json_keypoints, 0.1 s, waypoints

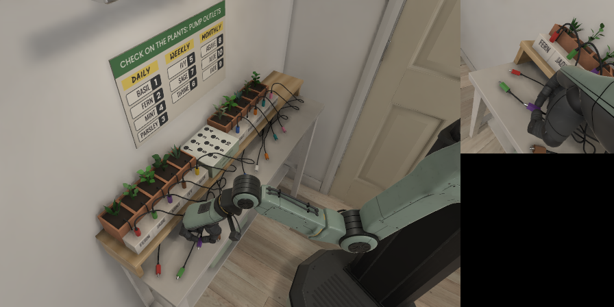R 562 -364 55, 6 4 -100, 73 -69 2, 0, tips 23 41 129, 25 66 132, 8 53 82, -14 50 73. Base. Camera 733 48 884, -39 -57 -72, -83 56 0
{"arm": {"points": [554.0, -368.5, 174.7, 554.5, -357.2, 54.8, 569.0, -371.0, 55.2], "thumb": [22.6, 41.2, 128.9], "index": [24.8, 66.5, 131.6], "middle": [8.3, 52.8, 82.4], "ring": [-13.6, 49.9, 73.1]}, "base": [0.0, 0.0, 0.000]}

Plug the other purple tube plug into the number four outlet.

{"arm": {"points": [532.6, -369.9, 232.7, 516.2, -380.0, 113.9, 531.1, -393.4, 114.6], "thumb": [23.6, 53.3, 122.9], "index": [27.8, 53.5, 123.5], "middle": [8.3, 52.8, 80.0], "ring": [-13.6, 49.9, 71.6]}}
